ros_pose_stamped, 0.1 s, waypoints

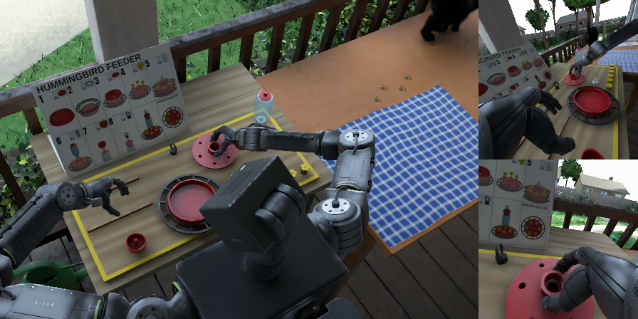R 601 -235 40, 18 47 -87, 93 -36 0, 42, tips 13 9 105, 20 63 106, 6 64 106, -8 34 56, -18 33 50. L 470 127 173, -32 -38 -87, -77 64 0, 50, tips 13 -8 104, 20 -71 105, 5 -70 105, -8 -34 55, -18 -33 50. Base. Camera -196 277 1281, 47 -36 -81, -51 -85 8
right_pose: {position: {x: 0.6006, y: -0.2349, z: 0.0398}, orientation: {x: -0.795, y: -0.549, z: -0.214, w: 0.145}}
right_gripper: {position: 0.0424}
right_thumb: {thumb_x: 0.0127, thumb_y: 0.0089, thumb_z: 0.1047}
right_index: {index_x: 0.0199, index_y: 0.0634, index_z: 0.1057}
right_middle: {middle_x: 0.0063, middle_y: 0.0644, middle_z: 0.1059}
right_ring: {ring_x: -0.0080, ring_y: 0.0340, ring_z: 0.0557}
right_little: {little_x: -0.0175, little_y: 0.0330, little_z: 0.0499}
left_pose: {position: {x: 0.4700, y: 0.1271, z: 0.1731}, orientation: {x: 0.410, y: -0.875, z: 0.110, w: 0.234}}
left_gripper: {position: 0.0499}
left_thumb: {thumb_x: 0.0129, thumb_y: -0.0081, thumb_z: 0.1041}
left_index: {index_x: 0.0197, index_y: -0.0707, index_z: 0.1055}
left_middle: {middle_x: 0.0054, middle_y: -0.0705, middle_z: 0.1049}
left_ring: {ring_x: -0.0081, ring_y: -0.0338, ring_z: 0.0552}
left_little: {little_x: -0.0179, little_y: -0.0330, little_z: 0.0500}
base: {forward: 0.0000, left: 0.0000, turn_left: 0.000}

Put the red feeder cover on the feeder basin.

right_pose: {position: {x: 0.5921, y: -0.2297, z: 0.0598}, orientation: {x: -0.794, y: -0.552, z: -0.208, w: 0.143}}
right_gripper: {position: 0.0398}
right_thumb: {thumb_x: 0.0128, thumb_y: 0.0092, thumb_z: 0.1047}
right_index: {index_x: 0.0197, index_y: 0.0632, index_z: 0.1055}
right_middle: {middle_x: 0.0058, middle_y: 0.0601, middle_z: 0.1055}
right_ring: {ring_x: -0.0080, ring_y: 0.0340, ring_z: 0.0553}
right_little: {little_x: -0.0181, little_y: 0.0325, little_z: 0.0493}
left_pose: {position: {x: 0.4701, y: 0.1271, z: 0.1730}, orientation: {x: 0.413, y: -0.874, z: 0.108, w: 0.232}}
left_thumb: {thumb_x: 0.0124, thumb_y: -0.0080, thumb_z: 0.1047}
left_index: {index_x: 0.0199, index_y: -0.0716, index_z: 0.1055}
left_middle: {middle_x: 0.0054, middle_y: -0.0707, middle_z: 0.1049}
left_ring: {ring_x: -0.0082, ring_y: -0.0338, ring_z: 0.0562}
left_little: {little_x: -0.0175, little_y: -0.0322, little_z: 0.0501}
base: {forward: -0.0001, left: 0.0001, turn_left: 0.000}
